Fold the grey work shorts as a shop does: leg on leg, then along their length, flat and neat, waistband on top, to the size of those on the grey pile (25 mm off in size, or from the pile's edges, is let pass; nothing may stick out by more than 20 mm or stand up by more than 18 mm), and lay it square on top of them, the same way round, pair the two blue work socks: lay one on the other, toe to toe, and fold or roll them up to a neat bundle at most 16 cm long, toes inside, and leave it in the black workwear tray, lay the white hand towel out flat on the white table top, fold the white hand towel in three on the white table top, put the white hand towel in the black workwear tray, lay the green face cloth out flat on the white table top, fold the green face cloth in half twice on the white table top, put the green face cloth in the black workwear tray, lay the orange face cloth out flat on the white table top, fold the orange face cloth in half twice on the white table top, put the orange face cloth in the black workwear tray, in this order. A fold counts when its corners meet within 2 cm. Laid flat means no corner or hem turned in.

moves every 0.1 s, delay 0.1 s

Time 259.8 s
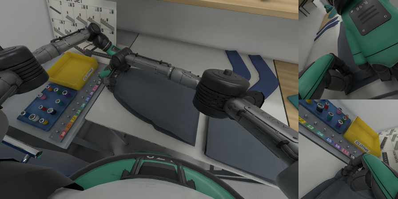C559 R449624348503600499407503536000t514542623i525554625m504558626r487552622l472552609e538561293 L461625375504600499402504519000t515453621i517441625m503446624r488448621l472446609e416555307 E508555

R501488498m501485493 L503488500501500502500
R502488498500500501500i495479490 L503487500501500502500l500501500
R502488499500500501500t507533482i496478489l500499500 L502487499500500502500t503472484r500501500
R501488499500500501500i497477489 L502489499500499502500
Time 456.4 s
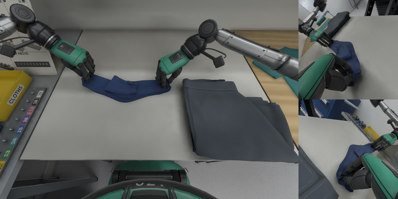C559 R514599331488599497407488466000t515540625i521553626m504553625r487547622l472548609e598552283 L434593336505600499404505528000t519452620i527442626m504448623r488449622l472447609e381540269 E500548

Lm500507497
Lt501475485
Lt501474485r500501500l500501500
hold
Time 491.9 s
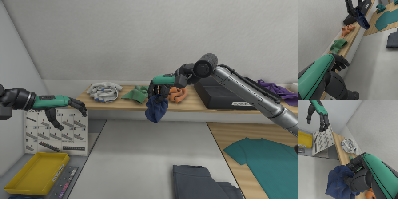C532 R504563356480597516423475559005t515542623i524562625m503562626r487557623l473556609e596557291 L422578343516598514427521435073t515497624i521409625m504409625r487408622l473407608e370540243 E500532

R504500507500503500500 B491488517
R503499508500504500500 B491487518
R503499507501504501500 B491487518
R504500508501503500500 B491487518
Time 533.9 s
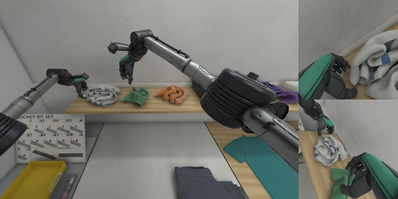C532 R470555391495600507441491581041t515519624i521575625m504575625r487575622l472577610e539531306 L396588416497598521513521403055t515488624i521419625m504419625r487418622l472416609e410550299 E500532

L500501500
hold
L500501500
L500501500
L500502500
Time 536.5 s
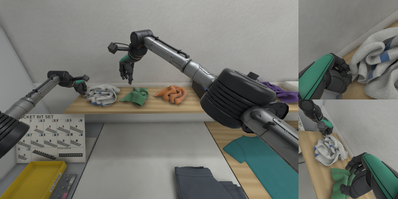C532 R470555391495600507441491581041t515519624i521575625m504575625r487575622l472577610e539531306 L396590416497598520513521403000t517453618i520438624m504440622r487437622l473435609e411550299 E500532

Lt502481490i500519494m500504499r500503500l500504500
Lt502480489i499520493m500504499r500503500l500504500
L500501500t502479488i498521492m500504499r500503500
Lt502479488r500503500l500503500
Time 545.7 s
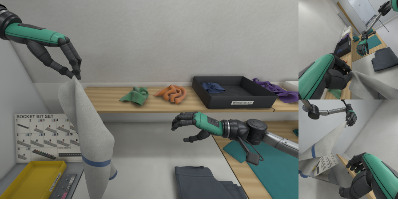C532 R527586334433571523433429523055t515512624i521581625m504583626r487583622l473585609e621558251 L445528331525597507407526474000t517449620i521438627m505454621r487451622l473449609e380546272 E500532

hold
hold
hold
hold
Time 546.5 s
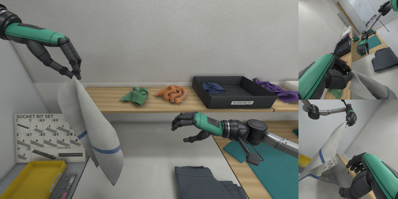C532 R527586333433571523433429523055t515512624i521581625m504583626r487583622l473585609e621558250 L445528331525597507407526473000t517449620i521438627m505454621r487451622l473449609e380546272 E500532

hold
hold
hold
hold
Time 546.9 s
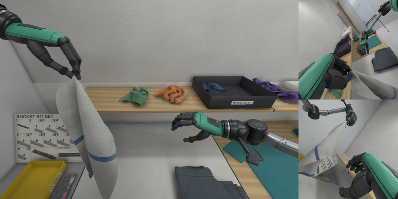C532 R527586333433571523433429523055t515512624i521581625m504583626r487583622l473585609e621558250 L445528331525597507407526473000t517449620i521438627m505454621r487451622l473449609e380546272 E500532

hold
hold
hold
hold
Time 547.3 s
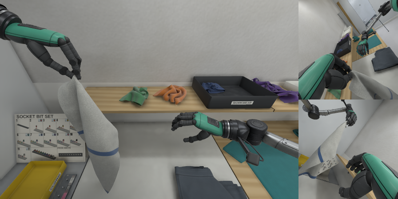C532 R527586333433571523433429523055t515512624i521581625m504583626r487583622l473585609e621558250 L445528331525597507407526473000t517449620i521438627m505454621r487451622l473449609e380546272 E500532

hold
hold
hold
hold
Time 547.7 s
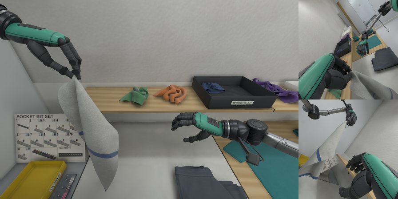C532 R527586333433571523433429523055t515512624i521581625m504583626r487583622l473585609e621558250 L445528331525597507407526473000t517449620i521438627m505454621r487451622l473449609e380546272 E500532

hold
hold
hold
hold
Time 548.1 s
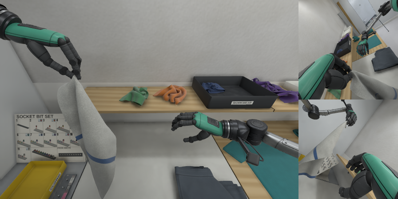C532 R527586333433571523433429523055t515512624i521581625m504583626r487583622l473585609e621558250 L445528331525597507407526473000t517449620i521438627m505454621r487451622l473449609e380546272 E500532

hold
hold
hold
hold
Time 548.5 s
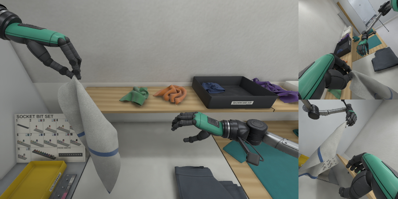C532 R527586333433571523433429523055t515512624i521581625m504583626r487583622l473585609e621558250 L445528331525597507407526473000t517449620i521438627m505454621r487451622l473449609e380546272 E500532

hold
hold
hold
hold
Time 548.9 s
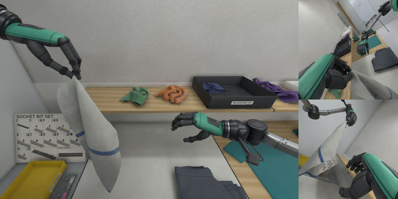C532 R527586333433571523433429523055t515512624i521581625m504583626r487583622l473585609e621558250 L445528331525597507407526473000t517449620i521438627m505454621r487451622l473449609e380546272 E500532

hold
hold
hold
hold
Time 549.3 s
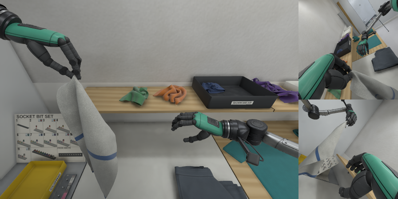C532 R527586333433571523433429523055t515512624i521581625m504583626r487583622l473585609e621558250 L445528331525597507407526473000t517449620i521438627m505454621r487451622l473449609e380546272 E500532

hold
hold
hold
hold
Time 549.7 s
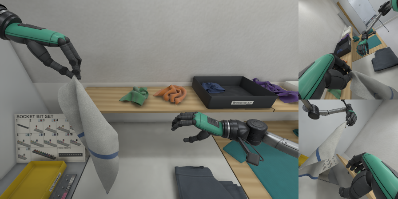C532 R527586333433571523433429523055t515512624i521581625m504583626r487583622l473585609e621558250 L445528331525597507407526473000t517449620i521438627m505454621r487451622l473449609e380546272 E500532

hold
hold
hold
hold
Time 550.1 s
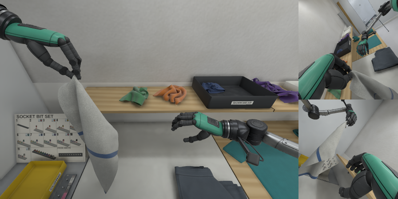C532 R527586333433571523433429523055t515512624i521581625m504583626r487583622l473585609e621558250 L445528331525597507407526473000t517449620i521438627m505454621r487451622l473449609e380546272 E500532

hold
hold
hold
hold
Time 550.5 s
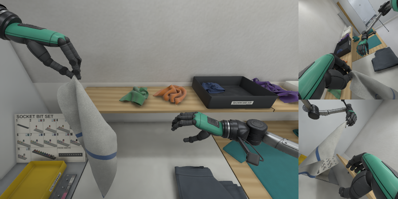C532 R527586333433571523433429523055t515512624i521581625m504583626r487583622l473585609e621558250 L445528331525597507407526473000t517449620i521438627m505454621r487451622l473449609e380546272 E500532

hold
hold
hold
hold
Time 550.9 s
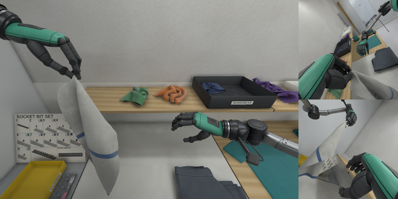C532 R527586333433571523433429523055t515512624i521581625m504583626r487583622l473585609e621558250 L445528331525597507407526473000t517449620i521438627m505454621r487451622l473449609e380546272 E500532

hold
hold
hold
hold
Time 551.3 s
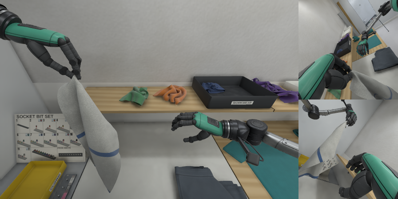C532 R527586333433571523433429523055t515512624i521581625m504583626r487583622l473585609e621558250 L445528331525597507407526473000t517449620i521438627m505454621r487451622l473449609e380546272 E500532

hold
hold
E500512
E500537
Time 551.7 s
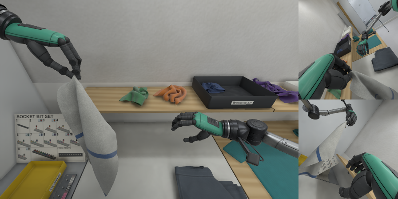C532 R527586333433571523433429523055t515512624i521581625m504583626r487583622l473585609e621558250 L445528331525597507407526473000t517449620i521438627m505454621r487451622l473449609e380546272 E500532

E500563
E500575
E500564
hold
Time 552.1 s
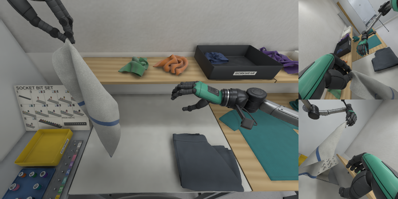C546 R527581336433571523433429523055t515512624i521581625m504583626r487583622l473585609e621554253 L445523333525597507407526474000t517449620i521438627m505454621r487451622l473449609e380541275 E500546

hold
hold
hold
hold
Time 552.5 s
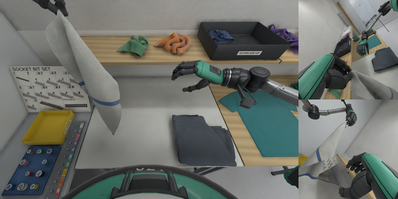C551 R527580337433571523433429523055t515512624i521581625m504583626r487583622l473585609e621552254 L445522334525597507407526474000t517449620i521438627m505454621r487451622l473449609e380540276 E500552

hold
hold
hold
hold
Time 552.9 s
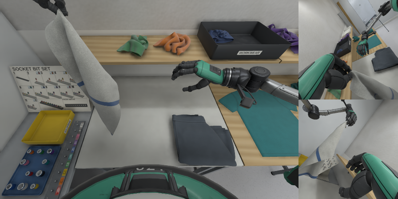C551 R527580337433571523433429523055t515512624i521581625m504583626r487583622l473585609e621552254 L445522334525597507407526474000t517449620i521438627m505454621r487451622l473449609e380540276 E500552

hold
R500503502499503498500m500499500 L507500508500494500500
R500507505498505496500r500499500l500499500 L515501516500489500500
R501508506498506495500 L518502518500487501500
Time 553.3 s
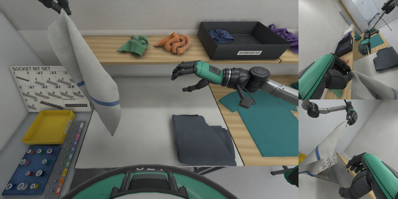C551 R527581338435572524432431526055t515512624i521581625m504582626r487583622l473585609e622552254 L447522337525597508409526468000t517449620i521438627m505454621r487451622l473449609e381540277 E500552

R501507506498506495500t501501500i500499500 L518502518501486500500
R501508505498506495500m500499500 L518501518501486500500
R501508505498506495500r500499500l500499500 L517501518501487500500
R501507505498505496500t500505500i499498500m500498500 L517501518501487500500
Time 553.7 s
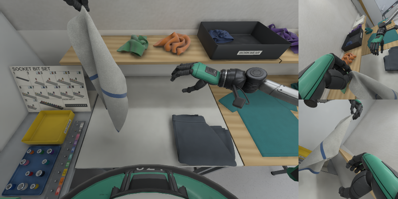C551 R528585340443578527430437534054t515512624i521581625m504581626r487582622l473584609e622551254 L455523345522597513417525451000t517449620i521438627m505454621r487451622l473449609e383539281 E500552

R500507505498506496500t500501500i499500500m500499500r500499500l500499500 L518502518500487500500
R500509506498507495500t500505500i500497500m500498500 L517504518500486501500
R501510507497507494500t500501500i500499500m500499500r500499500l500499500 L516506518499486501500
R501510507497507495500t499500500 L516507518499487501500
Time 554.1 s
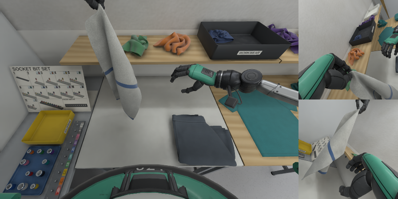C551 R528589343451582529430443543049t515516625i521579625m504580626r487581622l473583609e622549256 L462524353518597516428524435000t517449620i521438627m505454621r487451622l473449609e387538286 E500552

R501510507497508495500t500499500m500499500r500498500l500498500 L515507518499487502500
R501511507497508495500 L515507518499487502500
R501510507497508495500i500499500 L514508517499488501500
R501511506496507495500m500499500 L509514508500492501500
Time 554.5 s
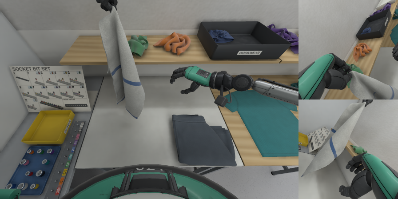C551 R529594346461587530431451553048t515515625i521579625m504579626r487579622l473581609e621547259 L469528361513598516442521422000t517449620i521438627m505454621r487451622l473449609e393536292 E500552

R500510506497507496500r500499500l500499500 L502520499
R498510505497507496500t500501500i500499500 L498522495
R498510505497507496500t500501500r500499500 L498522493e489508489
R499510505498506497500t500505500i500497500m500498500 L497521488500503500500
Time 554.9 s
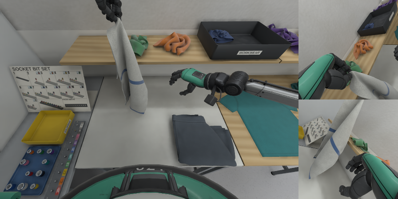C551 R529599349469591529434458563047t515516625i521578625m504578626r487578622l473580609e620548263 L470536362511598517445521419000t517449620i521438627m505454621r487451622l473449609e393539292 E500552

R500509504498506498500t500501500i500499500m500499500r500499500l500499500 L496521483499505501500
R499509504497505498500m500499500 L496520481498506501500
R499509504497505497500t500499500m500499500r500499500 L496520481498506501500
R498508504498505497500 L496520481499506501500
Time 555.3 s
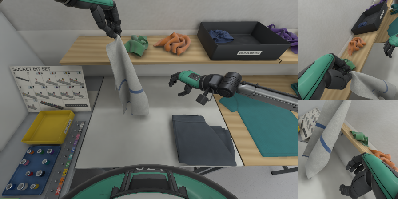C551 R529603351475593527438463570044t515517625i521576625m504577626r487577622l472579609e618552265 L468546355511598515440519423000t517449620i521438627m505454621r487451622l473449609e388542286 E500552

R498509504498504498500t500501500i500499500r500499500l500499500 L496520481498506501500
R498509504497504498500 L496520481498506501500
R499508504498505498500r500498500l500499500 L496520481499506500500
R499508504498505498500t500501500i500499500m500499500 L496520481499506500500
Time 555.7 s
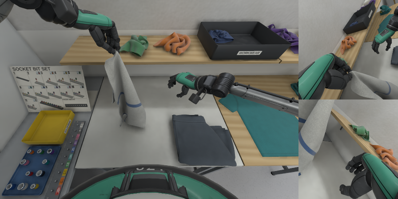C551 R528607353480595525442468575043t515518625i521576625m504576626r487577622l472578609e616556267 L466555346511599513433517428000t517449620i521438627m505454621r487451622l473449609e383545278 E500552

R499509503497505497500l500499500 L496520480498506501500
R498509503497504497500t500505499i500497499m500498499 L496521481498505501500
R498509504498504498500t500501500i500499500m500499500l500499500 L495521481498506501500
R498509503498505498500e494505506 L495520481499507501500
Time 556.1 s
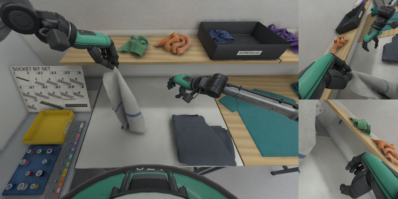C551 R528611354485596522447473580039t515520624i521574625m504574625r487575622l472577609e613559269 L465564338511599510427515434000t517449620i521438627m505454621r487451622l473449609e378546270 E500552

R497509502498505498500t500499500r500499500l500499500 L495519482499507501500
R496509502498504499500 L495519482499507501500
R497509502497504499500i500499500 L495520482499508501500
R497509502497505499500m500499500 L495519482499508501500
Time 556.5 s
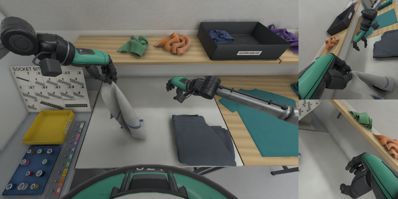C551 R527616355488597520452477585039t515520624i521574625m504574625r487574622l472577609e610562272 L462573330510599508420512442000t517449620i521438627m505454621r487451622l473449609e374544262 E500552

R497509502498505498500r500499500l500499500 L494519482499508501500
R497509502498504498500t500501500 L494519481499508501500
R497509502498504499500t499500500 L495519481499508501500
R496509501498505499500t500504500i500497500m500499500 L495519482499507500500
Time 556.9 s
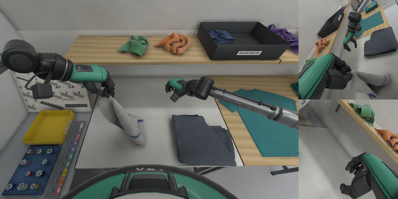C551 R526620356492598517457481589038t515520624i521573625m504573625r487574622l472576609e607565274 L460582322509599506413511452000t517449620i521438627m505454621r487451622l473449609e371541254 E500552

R497509502498505499500t500501500i500499500l500499500 L495520482499507500500
R497509502498504499500t500504500i500498500m500498500 L495520482499508501500
R497508502498504498500t500499500i500501500m500499500 L495518483499507501500
R498505501m500501500 L497510489499504501500
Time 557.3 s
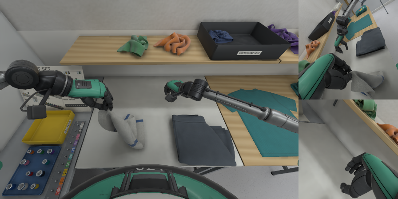C551 R524624357494599514463485592034t515523624i521571625m504572625r487573622l472575609e604569276 L458591314508600504408509462000t517449620i521438627m505454621r487451622l473449609e370538249 E500552

Rm500501500 L499503497
hold
hold
hold
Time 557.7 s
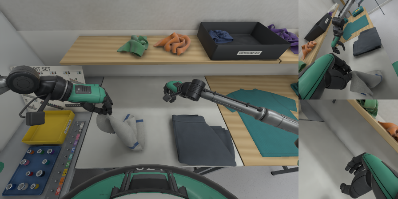C551 R524625357495599514465486592036t515521624i521572625m504573625r487573622l472575609e603570276 L457593312508600503407508464000t517449620i521438627m505454621r487451622l473449609e370537247 E500552

hold
hold
R489512498499503500500
R478523496498505500500i500499500r500499500
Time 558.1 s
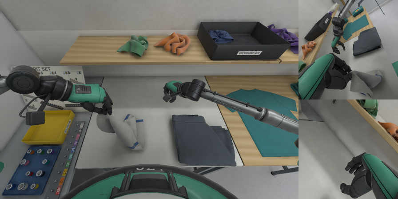C551 R524625357495599514465486593036t515521624i521572625m504573625r487573622l472575609e603570276 L457593312508600503407508464000t517449620i521438627m505454621r487451622l473449609e370537247 E500552

R473527495498506500500m500499500
R474527495498506500500l500499500e475519507
R474527494498506499500t500501500e474517506
R474526495499506499500t500500501r500499500e472518504
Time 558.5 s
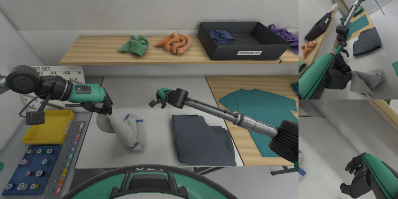C551 R513637355496599510474489596035t515521624i521571625m504572625r487573622l472574609e593578279 L457593312508600503407508464000t517449620i521438627m505454621r487451622l473449609e370537247 E500552

R474526495499505500500t500501500e471517502
R476525495499505500500e473515502
R485515496e483509501
R495505498500501499500e494504500
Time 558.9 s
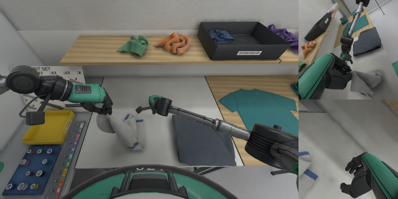C551 R502648353498600508481491598034t515522624i521571625m504572625r487572622l472574609e581585280 L457593312508600503407508464000t517449620i521438627m505454621r487451622l473449609e370537247 E500552

hold
hold
hold
hold
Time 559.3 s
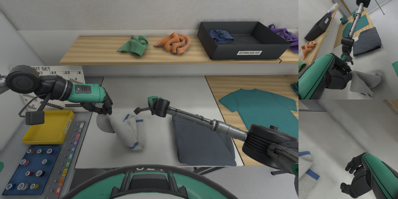C551 R501649353498600508481492598034t515522624i521571625m504572625r487572622l472574609e579586280 L457592312508600503407508464000t517449620i521438627m505454621r487451622l473449609e369537247 E500552

hold
R498501500500501500500 L493509500500501500500
R496503499499501500500i500499500 L487519501500502500500
R494505497499501500500 L485523501500502500500
R494505497499502500500 L485523501500502500500
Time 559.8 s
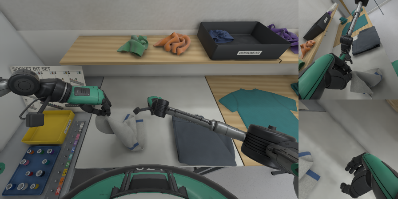C551 R500649352498600508482492598034t515522624i521571625m504572625r487572622l472574609e578586281 L454597313508600503407508465000t517449620i521438627m505454621r487451622l473449609e369536246 E500552

R494504498 L485522502500503500500
R495504498500501500500l500499500 L486522501
R495505497499502500500m500499500 L486522501500502500500
R494504497 L485522501500502501500
